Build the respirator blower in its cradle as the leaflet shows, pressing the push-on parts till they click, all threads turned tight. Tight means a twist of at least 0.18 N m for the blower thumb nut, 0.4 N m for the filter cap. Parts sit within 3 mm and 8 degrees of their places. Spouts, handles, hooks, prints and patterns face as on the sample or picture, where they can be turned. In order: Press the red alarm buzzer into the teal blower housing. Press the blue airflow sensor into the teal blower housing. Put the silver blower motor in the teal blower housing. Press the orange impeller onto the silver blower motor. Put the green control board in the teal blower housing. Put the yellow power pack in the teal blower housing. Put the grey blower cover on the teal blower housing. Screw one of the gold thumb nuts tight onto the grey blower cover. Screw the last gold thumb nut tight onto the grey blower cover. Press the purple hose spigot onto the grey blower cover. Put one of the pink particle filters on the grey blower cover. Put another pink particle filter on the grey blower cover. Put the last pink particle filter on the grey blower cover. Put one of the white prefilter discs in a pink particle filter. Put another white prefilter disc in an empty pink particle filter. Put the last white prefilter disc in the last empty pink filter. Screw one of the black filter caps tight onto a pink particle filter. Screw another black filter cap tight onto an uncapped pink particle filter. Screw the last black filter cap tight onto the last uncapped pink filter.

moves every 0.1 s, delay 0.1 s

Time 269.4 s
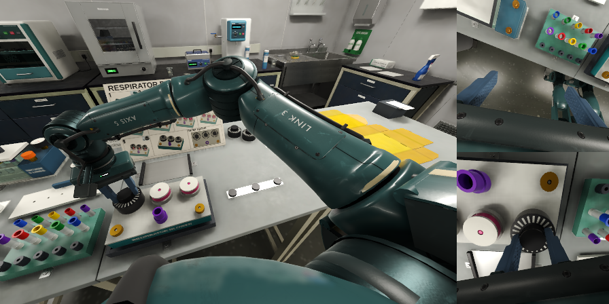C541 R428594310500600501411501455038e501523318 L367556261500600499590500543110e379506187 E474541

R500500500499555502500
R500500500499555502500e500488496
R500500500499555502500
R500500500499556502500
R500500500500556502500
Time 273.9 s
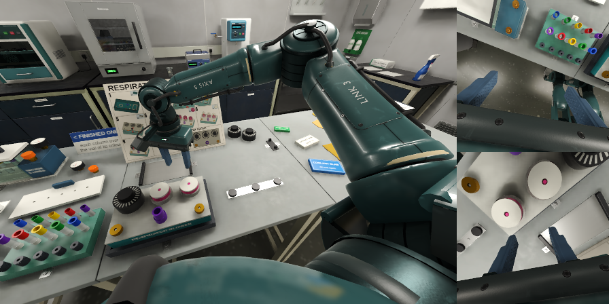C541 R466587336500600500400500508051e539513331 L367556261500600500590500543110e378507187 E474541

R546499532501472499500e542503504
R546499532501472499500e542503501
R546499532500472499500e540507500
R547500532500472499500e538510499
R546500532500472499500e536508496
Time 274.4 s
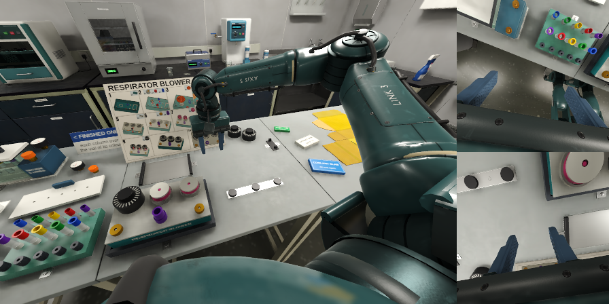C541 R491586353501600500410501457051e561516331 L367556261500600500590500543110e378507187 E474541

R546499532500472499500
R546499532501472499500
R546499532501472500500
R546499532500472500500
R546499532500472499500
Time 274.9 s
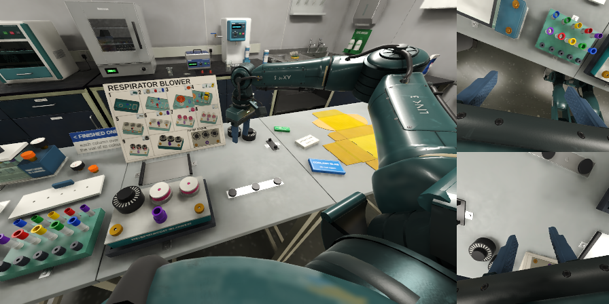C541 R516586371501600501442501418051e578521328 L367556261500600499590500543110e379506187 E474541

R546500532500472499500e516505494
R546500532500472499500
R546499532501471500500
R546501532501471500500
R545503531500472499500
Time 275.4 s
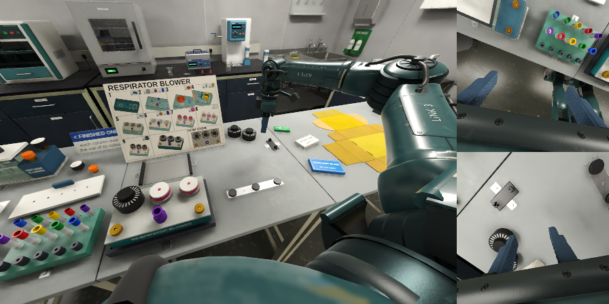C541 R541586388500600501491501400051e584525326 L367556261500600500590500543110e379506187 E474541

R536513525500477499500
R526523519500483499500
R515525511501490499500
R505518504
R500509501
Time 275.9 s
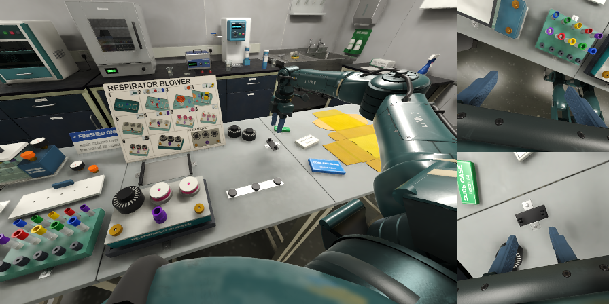C541 R554595396501600501517501402051e583530327 L367556261500600499590500543110e379506187 E474541

R500503500
hold
hold
B501500501
B508497510
R499500500 B520493526
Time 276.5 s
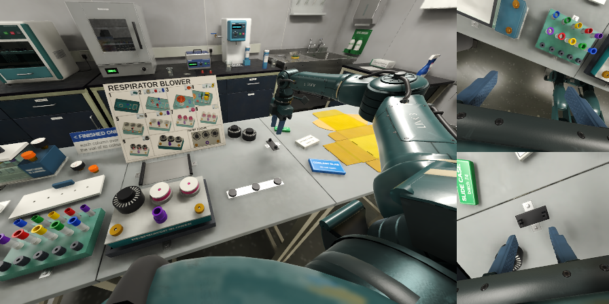C541 R554596396501600501517501402051e583531327 L367556261500600500590500543110e378506187 E474541

B532490542
R499502502499500500500 B537489547
B531490539
B517494522
hold
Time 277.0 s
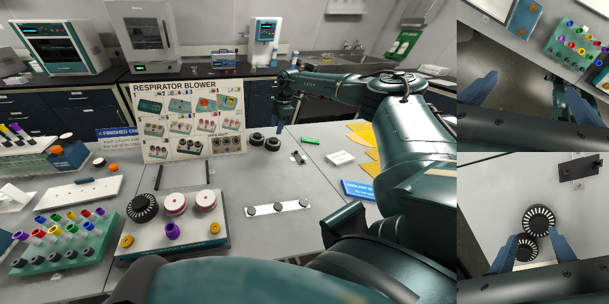C542 R554596396501600500517500402051e583531327 L367556261500600499590500543110e379506186 E474541

R501498498
hold
hold
hold
hold
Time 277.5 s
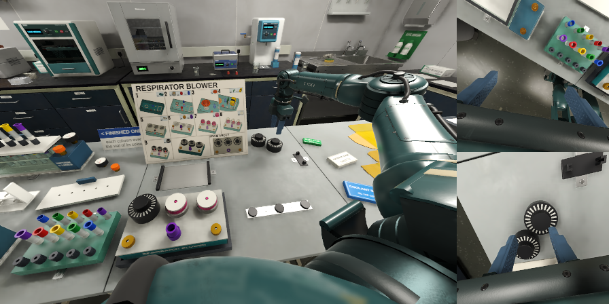C541 R554596396501600501517501401051e583531327 L367556261500600499590500543110e379506187 E474541

R503507491499500501500
R506516485
R505526488
R502531495
R500526499
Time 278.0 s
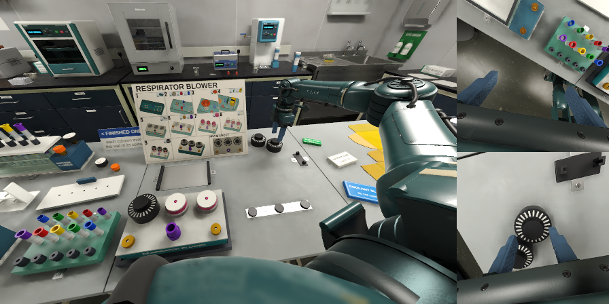C541 R555606392500600500517500401051e587535326 L367556261500600499590500543110e378506187 E474541

R500516500500500500478
R500506500
R500502500
hold
R500498500
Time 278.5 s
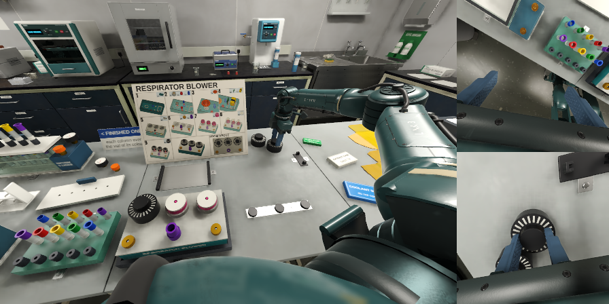C541 R555610392500600500517500401038e587536326 L367556261500600499590500543110e379506187 E474541

R500488500500497500500
R500475500500492500500
R497461497500484500500
R494451494500475500500
R489450490500470500500
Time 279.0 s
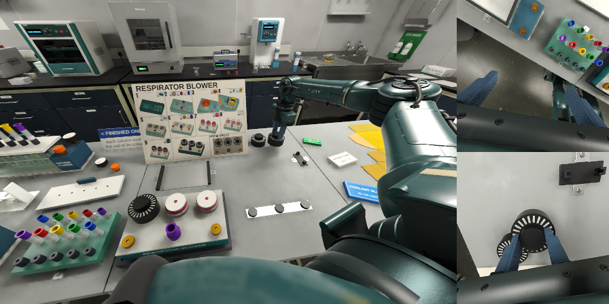C541 R554594391500600500540500408038e589531324 L367556261500600499590500543110e379506187 E474541

R485454485499468500500e503482495
R478461479499468500500
R472468473500468500500
R466477468500469500500
R463485465500470500500
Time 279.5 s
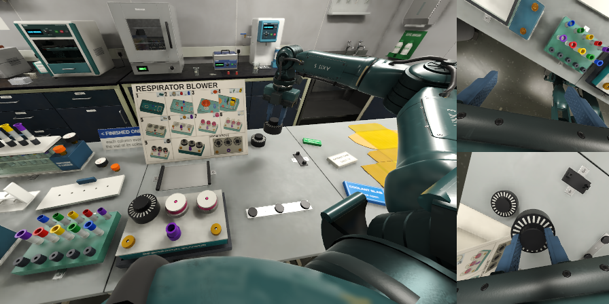C541 R543576380499600500581501442038e591525322 L367556261500600499590500543110e379506187 E474541

R460492464500472500500
R459497463499473500500e492493503
R459500462499474500500
R459500462500475500500
R459500462500475500500
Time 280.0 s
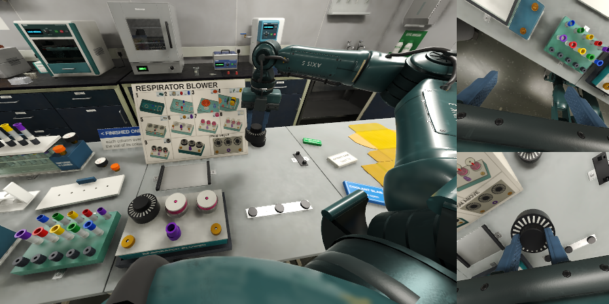C541 R522573360500600500599500489038e588522323 L367556261500600499590500543110e379506187 E474541

R460500462500474500500
R460500462499474500500e476491509
R459500462499475500500e472490509
R459499463500475501500e469492509
R460500462500475501500e467492508
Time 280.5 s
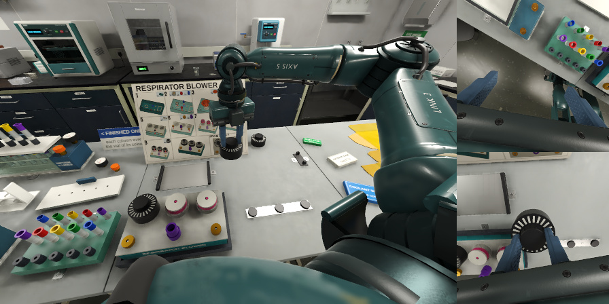C541 R498572338500600500591500541038e572517329 L367555261500600499590500543110e379506187 E474541

R460500462500475500500
R459500462500474500500
R459500462500474500500
R460500462500474501500
R461505464499473501500e455498499
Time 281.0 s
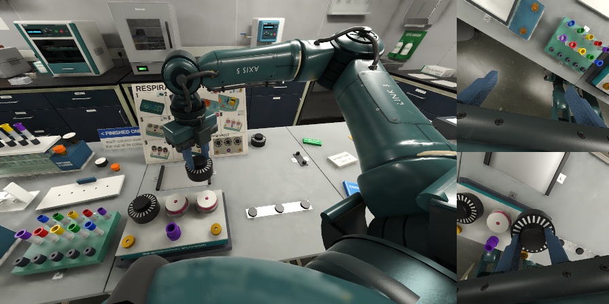C541 R478573320500600500565500576038e554515332 L367556261500600499590500543110e379506187 E474541

R464512467499472500500
R474523475500473500500
R484532485500476501500
R493530494500484501500
R498521498500493500500
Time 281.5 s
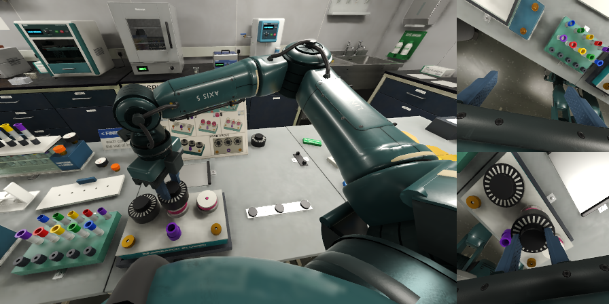C541 R463585306500600499521501598038e534521332 L367556261500600499590500543110e379506187 E474541

R500511500
R500506500
hold
hold
hold
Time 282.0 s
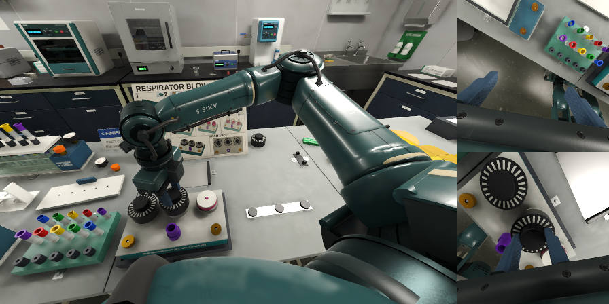C541 R463588306500600499520501598038e533522333 L367556261500600499590500543110e379506187 E474541

R500504502
R500508503
R501508502
R501504500
R501502500
R500501501
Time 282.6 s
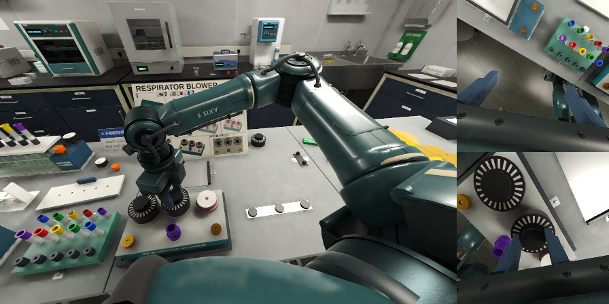C541 R464591307500600499520501598038e533524333 L367556261500600499590500543110e379506187 E474541

R499501501
hold
R498501500
R499501499
hold
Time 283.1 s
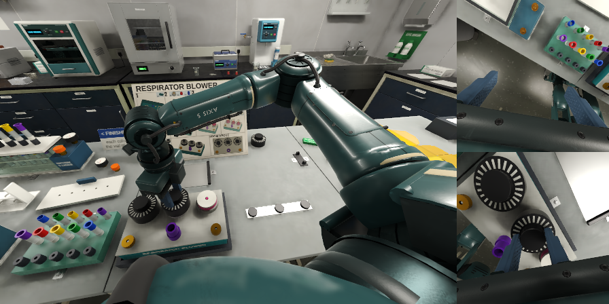C541 R463591307500600499520501598038e533524333 L367556261500600499590500543110e379506187 E474541

R501500499
hold
R501500501
R500502501
R500504500
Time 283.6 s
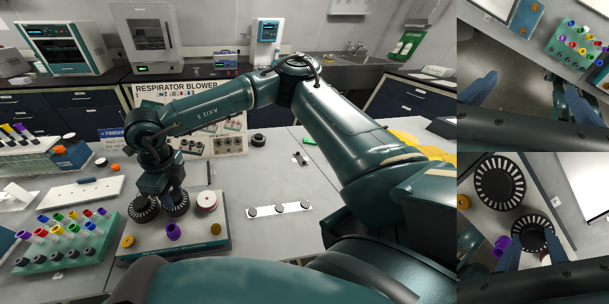C541 R464591307500600499520501598038e533524333 L367556261500600499590500543110e379506187 E474541

R500503500
hold
hold
R500500500500521500500
R500500500500543500500e501493499
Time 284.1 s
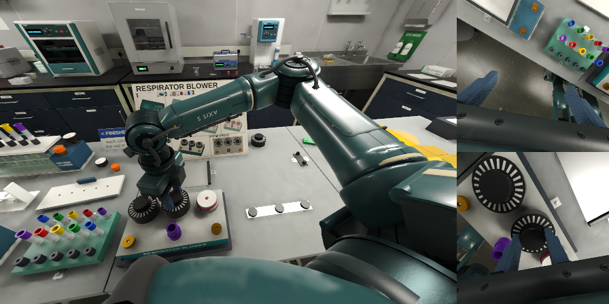C541 R463593307500600499523501597038e533524333 L367556261500600499590500543110e379506187 E474541

R500500500500552500500
R500500500500552500500
R500500500499552500500
R500500500499552500500e500491498
R500500500499552500500
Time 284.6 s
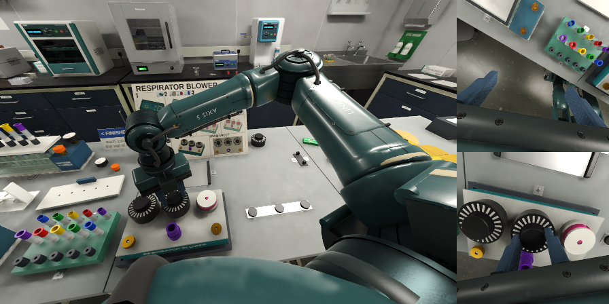C541 R463593307500600500593500538038e532521332 L367556261500600499590500543110e379506187 E474541

R500500500499553501500
R500500500499553501500
R500500500499552501500
R500500500499552501500e500491497
R500500500499553501500
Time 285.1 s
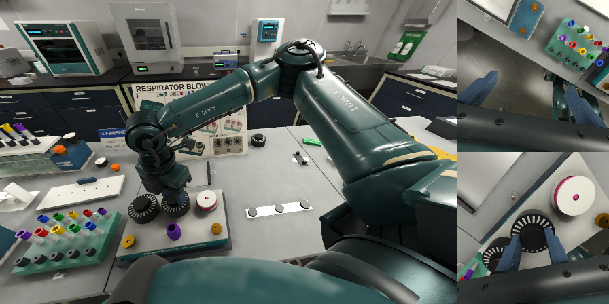C541 R464593307500600500588500453038e532518331 L367556261500600499590500543110e379506187 E474541

R500500500499553501500
R500500500499552501500
R500500500499552500500e497489495
R499500500499553500500
R499500500499553500500
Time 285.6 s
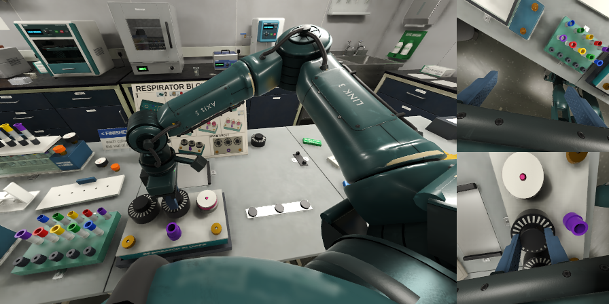C541 R464593307499600500511500401038e531513329 L367556261500600499590500543110e379506187 E474541

R500500500499552500500
R500500500498553501500
R500500500498553501500e497487493
R500500500498552501500
R500500500498552501500
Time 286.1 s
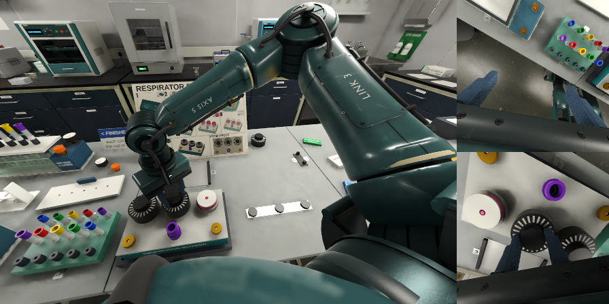C541 R464593307500600500418500443038e528505325 L367556261500600499590500543110e379506187 E474541

R500500500498553501500
R500500500498553501500
R500500500499552501500
R500500500499552501500
R500500500499552501500
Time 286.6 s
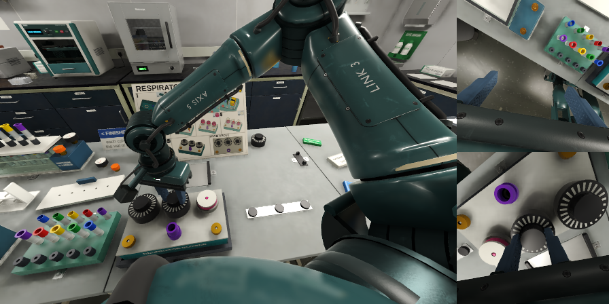C541 R464593307500600499407500536038e526499321 L367556261500600499590500543110e379506187 E474541

R500500500500549501500
R500500500500531501500
R500500500500512501500
hold
hold
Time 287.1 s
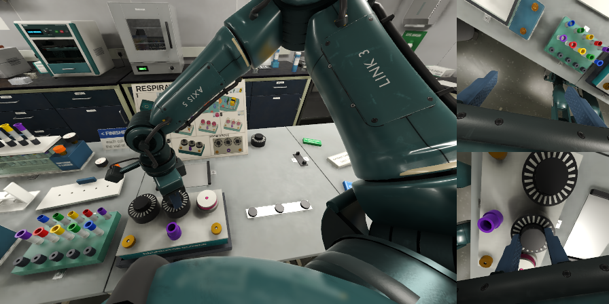C541 R464593307500600499441500581038e525495317 L367556261500600499590500543110e379506187 E474541

R500500500500500500510
R500500500500500500507
hold
hold
R500500500501498500500
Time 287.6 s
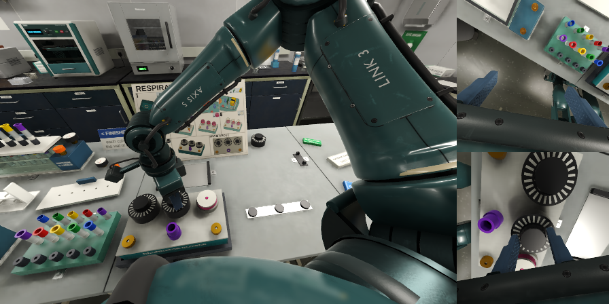C541 R464593307500600499441501581045e524495317 L367556261500600499590500543110e379506187 E474541

R500500500501481500500
R500500500500460500500
R500500500500449500500
R500500501500446500500
R500500500501445500500
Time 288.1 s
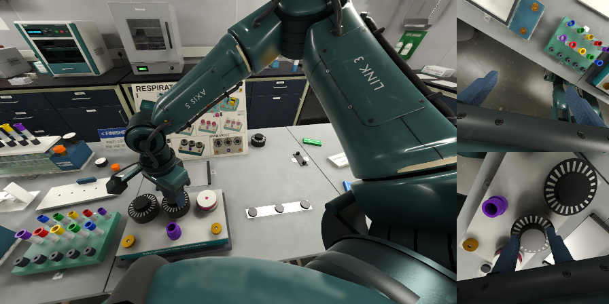C541 R463593307500600499406500535045e527501322 L367556261500600499590500543110e378506187 E474541

R500500500501445500500e504512508
R500500500500446500500
R500500500500446500500
R500501500501446500500
R500500500501445500500
